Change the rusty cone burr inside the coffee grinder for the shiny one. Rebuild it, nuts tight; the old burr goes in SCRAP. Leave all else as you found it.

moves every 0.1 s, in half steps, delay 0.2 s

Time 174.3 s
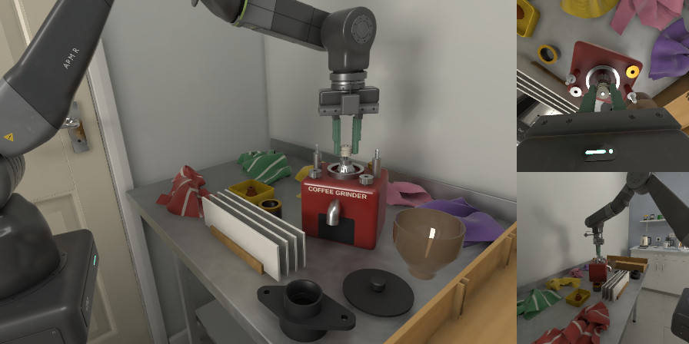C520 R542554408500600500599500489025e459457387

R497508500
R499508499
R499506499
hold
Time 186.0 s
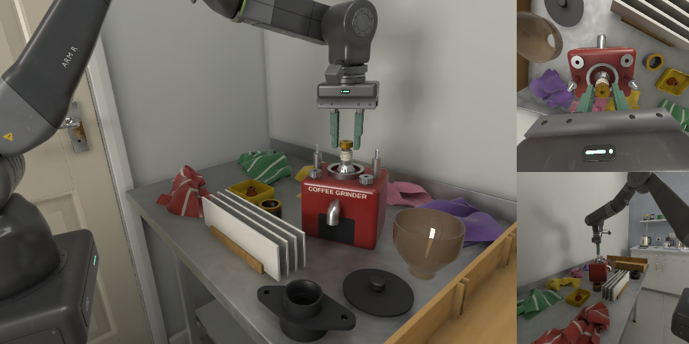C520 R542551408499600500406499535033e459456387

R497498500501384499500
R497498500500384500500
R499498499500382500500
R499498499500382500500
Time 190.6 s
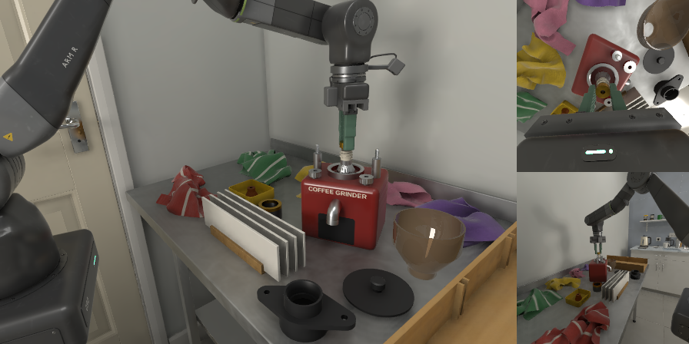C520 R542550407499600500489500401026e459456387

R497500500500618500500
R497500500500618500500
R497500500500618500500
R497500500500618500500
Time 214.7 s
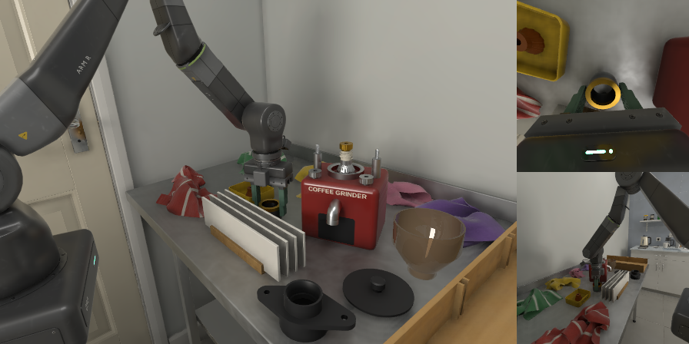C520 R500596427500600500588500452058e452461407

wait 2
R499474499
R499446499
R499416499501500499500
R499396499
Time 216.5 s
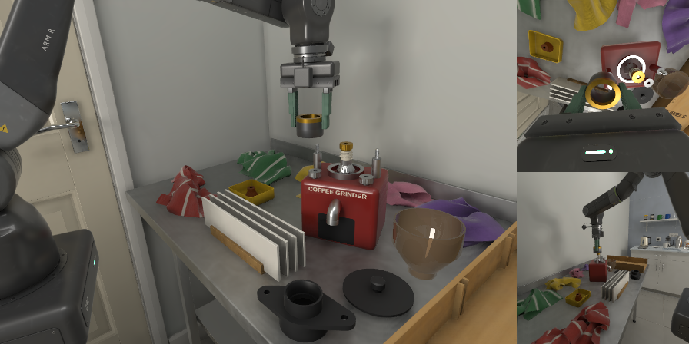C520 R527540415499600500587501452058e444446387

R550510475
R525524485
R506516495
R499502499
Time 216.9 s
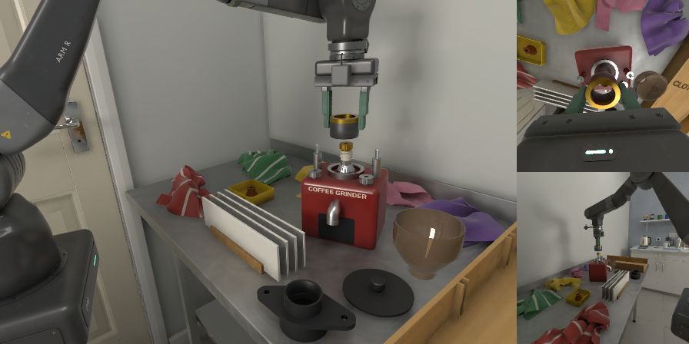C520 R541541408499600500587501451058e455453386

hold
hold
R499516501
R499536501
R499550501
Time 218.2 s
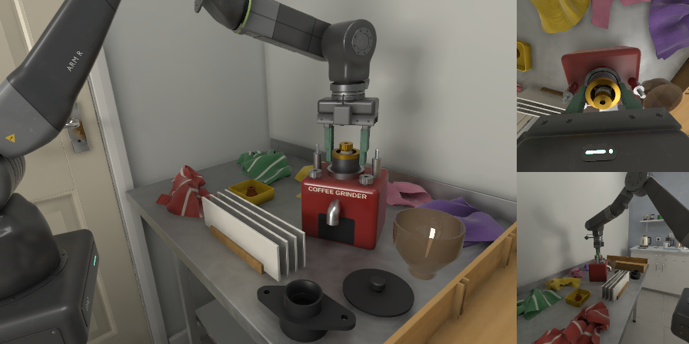C520 R542559408500600500587500452058e461459388

hold
hold
R499496499
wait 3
R499498499500500500512
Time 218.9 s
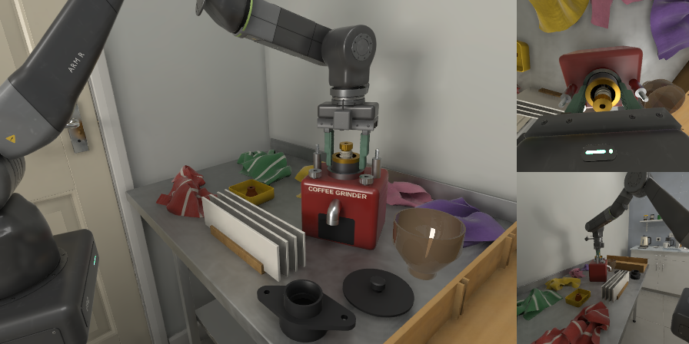C520 R542561408500600500587500451058e462459388

hold
hold
hold
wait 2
R497490500
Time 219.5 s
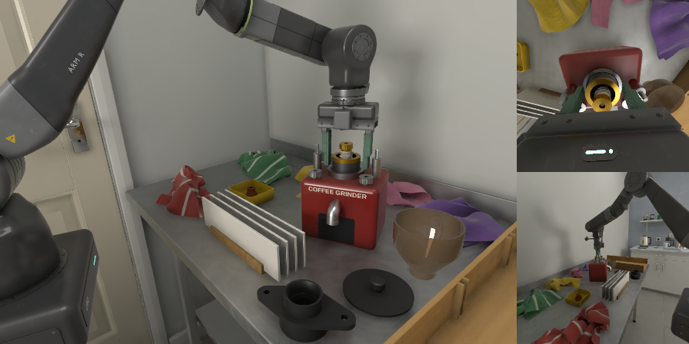C520 R542561407500600500587500452070e462459388

R497470500
R497446500
R497428497
R492434488500500500503
R484464468
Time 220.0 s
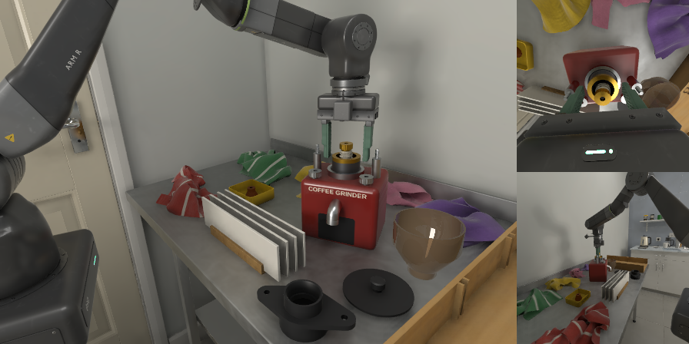C520 R542555407500600500587500451070e460457387

R474500448
R464528429
R459542418
R458548414
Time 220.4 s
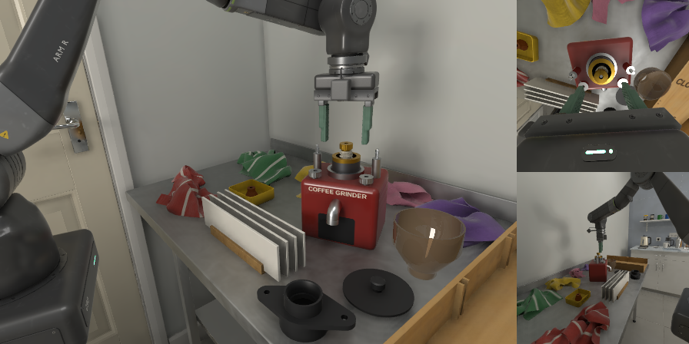C520 R539547401500600500587500451073e455452383

R456548415
R456548415
R456546415
R458546414
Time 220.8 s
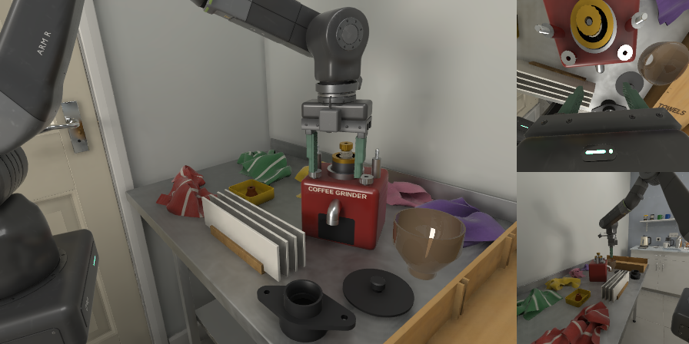C520 R530557383500600500587500451073e453448375

R456546415
R456546415
R458546416
R459544418500498500500
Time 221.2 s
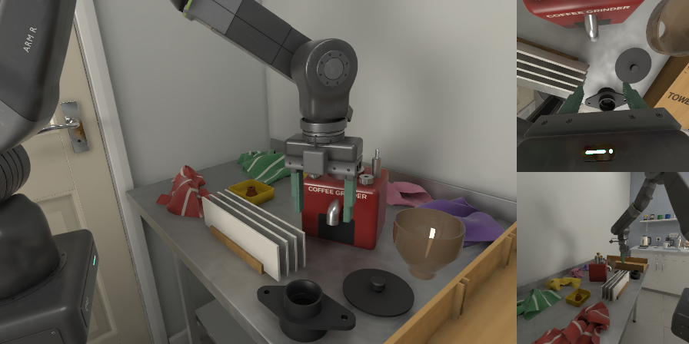C520 R521568364500600500587500451073e453446367

R463542428
R474540451
R485534475
R493516493
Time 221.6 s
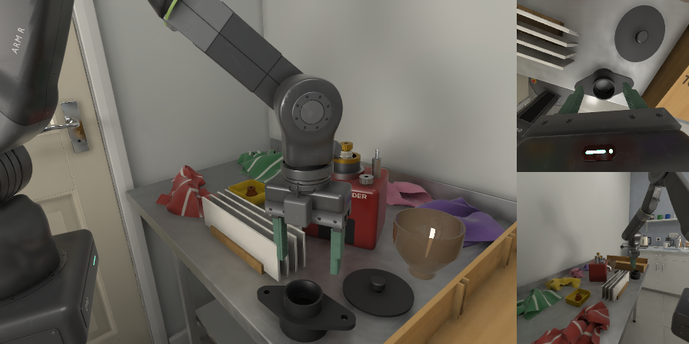C520 R512578346500600501588501452073e455447359

hold
hold
hold
hold
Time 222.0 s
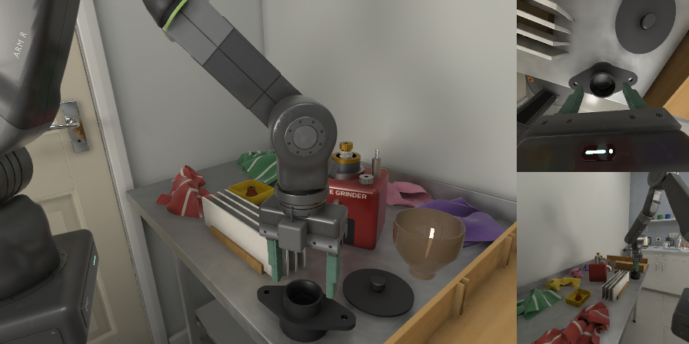C520 R510583343500600501588501452073e458449358

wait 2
R497514500
R496528501
R497534500499502499500
R497530500
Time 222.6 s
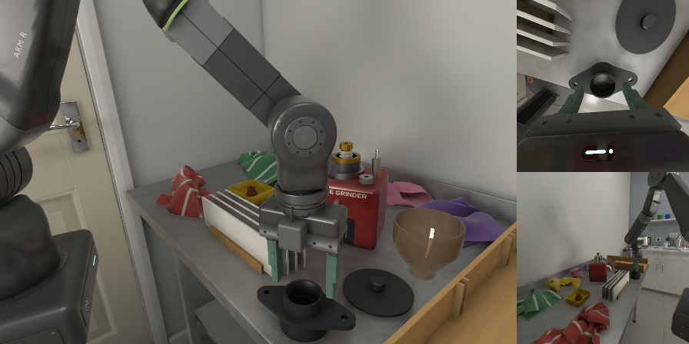C520 R510584343500600500588501452073e458450358

R497516500
hold
hold
R499500501500500500475
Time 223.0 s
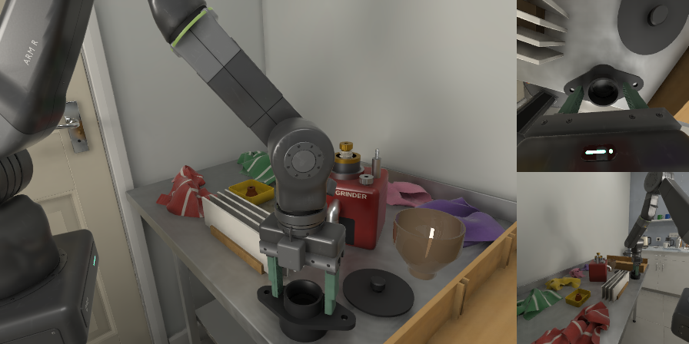C520 R510590343500600500587500451073e462453358

hold
hold
hold
R497498500
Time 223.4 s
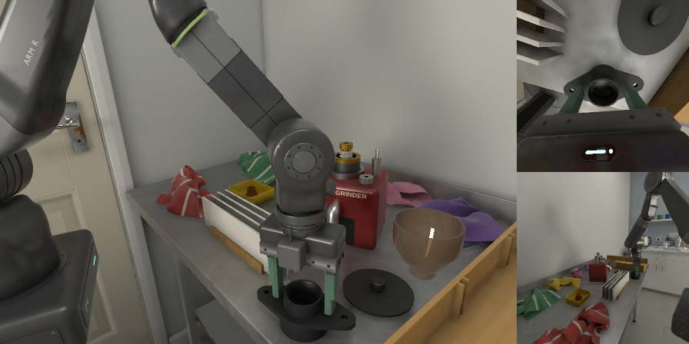C520 R510590343500600500587500451060e463453358

hold
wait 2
R499472501
R500444503
R505420514
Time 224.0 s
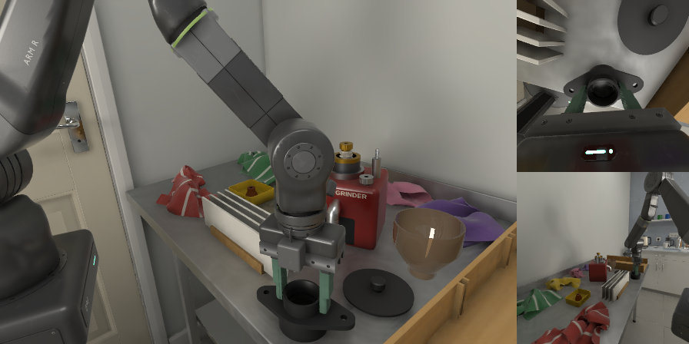C520 R510590343500600500587500451057e463453358

R510406529
R519408547
R527420562
R534432572
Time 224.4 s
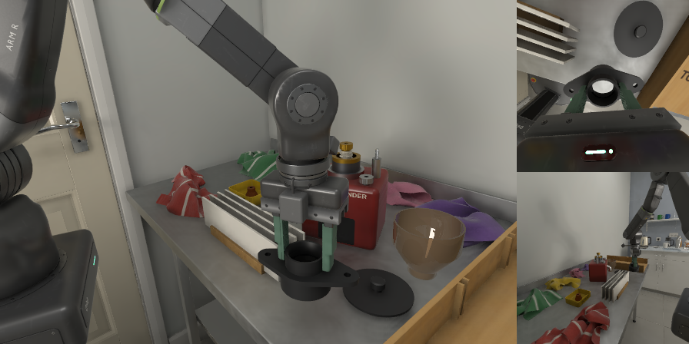C520 R512572347500600500587500451057e452445359

R537440578
R537442581
R537440581
R537440581
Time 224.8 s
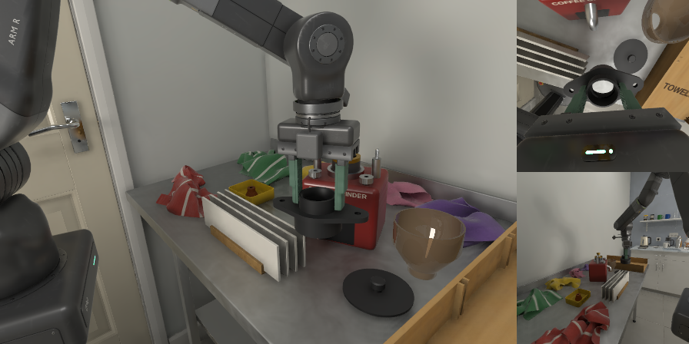C520 R520557364500600499587500451057e447442366

R538442579
R538442579
R537442581
R537442581
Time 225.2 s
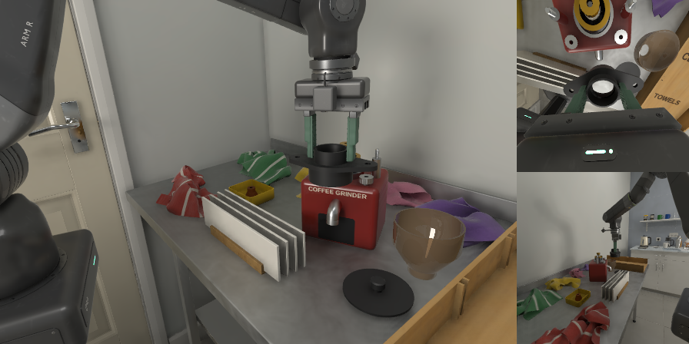C520 R529545381500600499587500451057e446443372

R537444578
R534458572
R530478565
R521514546
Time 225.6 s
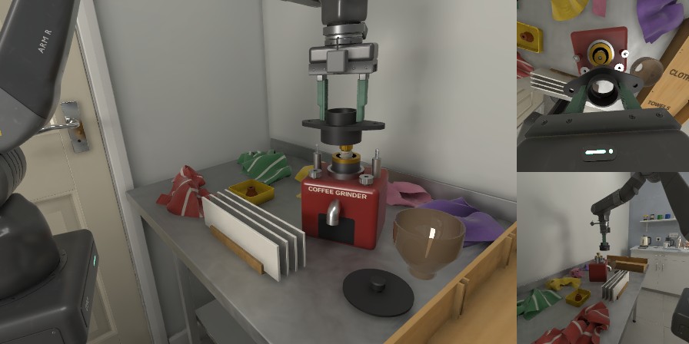C520 R536534397500600499587500452057e450447380

R512546524
R504556510
R499546501
R496526498
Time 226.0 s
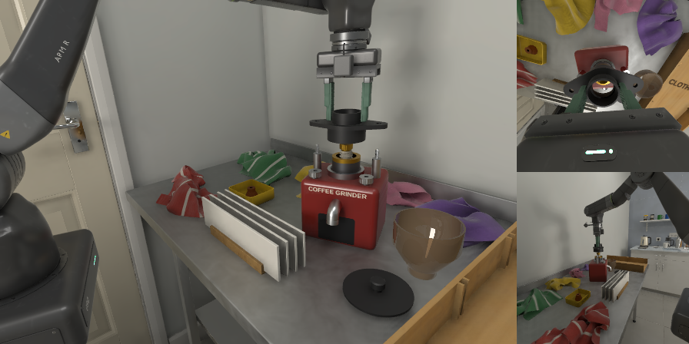C520 R542538408500600500587500451057e455452385

hold
R499498499
hold
hold
hold
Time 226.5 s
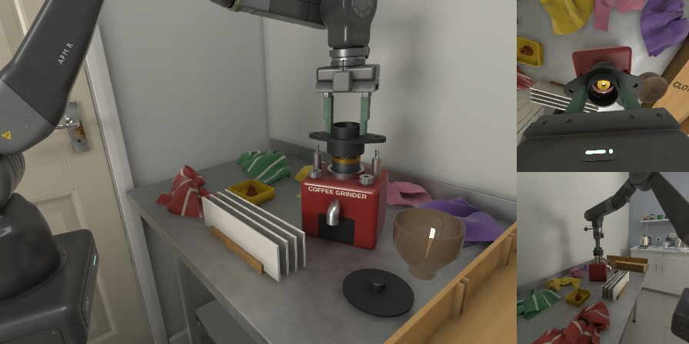C520 R542543408500600500587500452057e456454386

hold
R497496497
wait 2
R499498499
hold
R499500499
R500504500500502500500
R500508500
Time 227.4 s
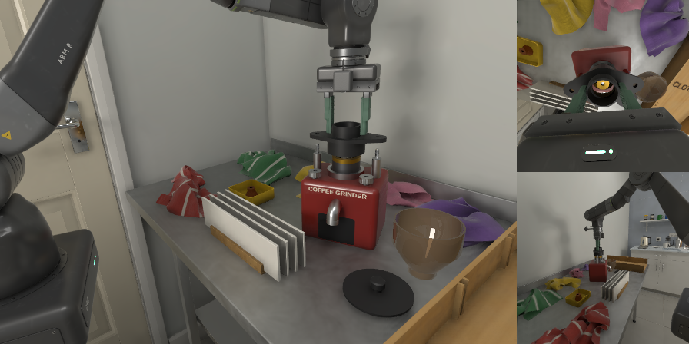C520 R542543408500600500587500452057e456454386

R497508500
R497508500
R497508500
R499508499
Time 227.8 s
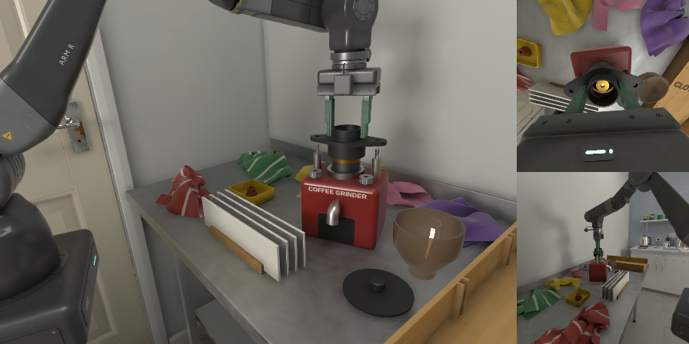C520 R542545408500600500587500451057e457454386

R499508499
R499508499
R497508500
R497508500
